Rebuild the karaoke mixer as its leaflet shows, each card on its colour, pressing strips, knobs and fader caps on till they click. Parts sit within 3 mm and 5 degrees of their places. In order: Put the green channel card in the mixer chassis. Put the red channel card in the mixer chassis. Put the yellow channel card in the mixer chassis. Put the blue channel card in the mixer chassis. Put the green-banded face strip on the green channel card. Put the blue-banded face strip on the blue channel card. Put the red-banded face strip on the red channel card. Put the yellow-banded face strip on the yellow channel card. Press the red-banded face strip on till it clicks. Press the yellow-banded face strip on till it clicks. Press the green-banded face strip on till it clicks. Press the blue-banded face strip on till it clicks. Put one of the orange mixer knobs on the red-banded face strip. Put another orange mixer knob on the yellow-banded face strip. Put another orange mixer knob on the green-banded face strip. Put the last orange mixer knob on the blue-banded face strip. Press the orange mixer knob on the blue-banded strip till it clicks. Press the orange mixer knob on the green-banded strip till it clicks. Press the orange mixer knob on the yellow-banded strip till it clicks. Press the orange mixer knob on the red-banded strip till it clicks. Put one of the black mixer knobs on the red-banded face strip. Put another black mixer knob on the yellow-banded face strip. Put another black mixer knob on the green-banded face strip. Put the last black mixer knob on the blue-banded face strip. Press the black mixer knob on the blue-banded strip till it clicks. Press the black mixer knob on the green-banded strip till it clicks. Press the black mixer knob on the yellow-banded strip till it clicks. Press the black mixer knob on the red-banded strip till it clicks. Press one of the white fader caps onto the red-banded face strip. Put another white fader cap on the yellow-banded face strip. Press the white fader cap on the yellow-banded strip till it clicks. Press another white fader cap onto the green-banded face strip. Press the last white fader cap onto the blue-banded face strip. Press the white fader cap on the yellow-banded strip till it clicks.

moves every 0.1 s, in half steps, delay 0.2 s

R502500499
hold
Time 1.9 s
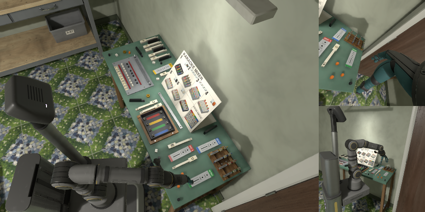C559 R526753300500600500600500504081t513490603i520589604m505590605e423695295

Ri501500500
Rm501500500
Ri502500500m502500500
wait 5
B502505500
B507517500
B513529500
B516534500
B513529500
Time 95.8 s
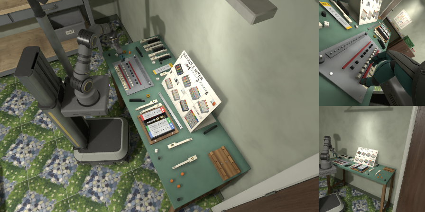C559 R438790523500600501543501410048t513509605i520570605m505569605e408706477

R535462495
R574460489500498500500
R607476486
R634494484500496500500
R645508482
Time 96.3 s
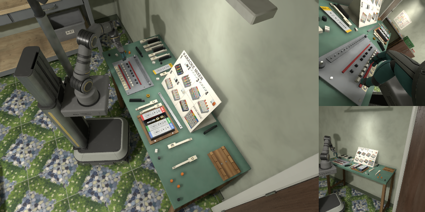C559 R447785522500600501543501410048t513509605i520570605m505569605e409706476

R648518480500496500500
R651522480
R651524480499496498500
R649524481
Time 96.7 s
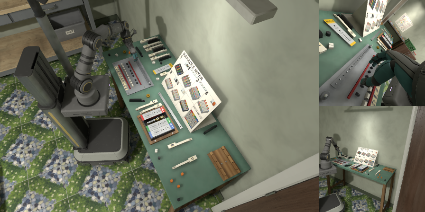C559 R467786519499600500545501410048t513509605i520570605m505569605e418711478

R649526481501496497500
R646530481501496497500
R642538481501496497500
R631544483
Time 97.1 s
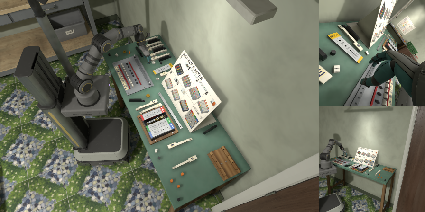C559 R490790517499600500546500411048t513509605i520570605m505569605e429721482

R600550486502496499500
R569548489
R536536494
hold
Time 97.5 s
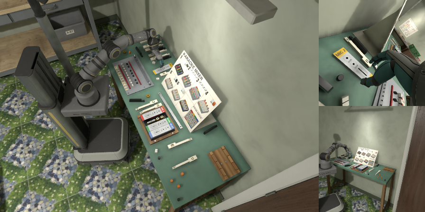C559 R509797514499600500547500412048t513509605i520570605m505569605e438737484

hold
hold
hold
hold
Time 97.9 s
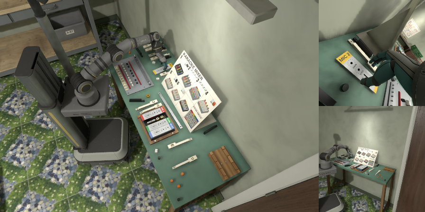C559 R512801513500600500548500412048t513509605i520570605m505569605e439740484

hold
R501500494 B500502500
R504500491 B499504500
R505500485 B498506500
R506498480 B497508500
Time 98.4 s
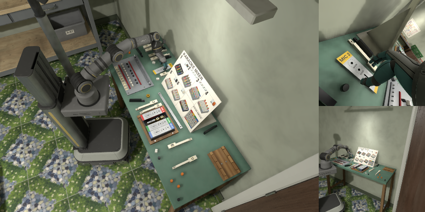C559 R512801514500600500548500412048t513509605i520570605m505569605e439739485

R507498474 B497511500
R509498469 B497513500
R511498465 B497514500
R513498461 B496515500
